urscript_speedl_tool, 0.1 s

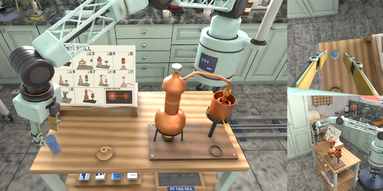R -391 575 437, -25 97 7, 25 0 97, 66. Base. Camera 702, 0 65 76, 100 0 0

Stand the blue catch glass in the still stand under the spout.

speedl(in_tool([-0.031, 0.007, 0.110, 0.00, 0.00, 0.00]), a=5)
rq_move(217)
set_base([0.000, 0.000, 0.00])
